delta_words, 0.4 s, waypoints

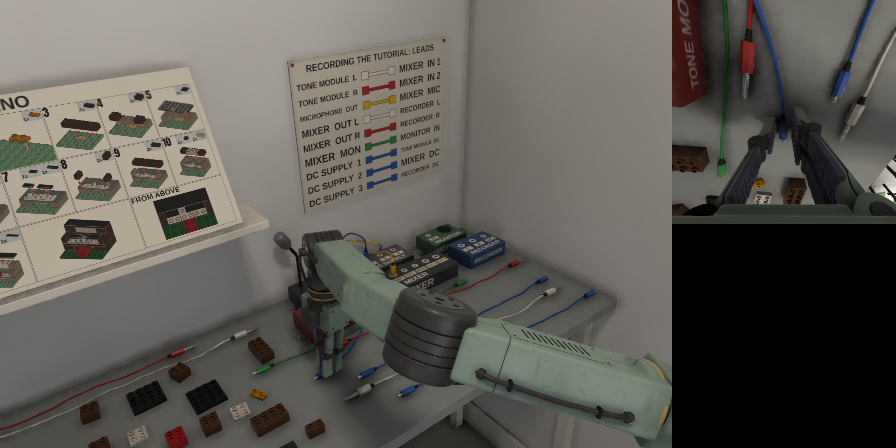R -70 678 772, -6 99 -10, 68 -4 -73, 20. Base. Camera 706, -3 43 90, 100 8 0

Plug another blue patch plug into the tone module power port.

R right 1 down 8 tipaway 0 close 13 B500500500
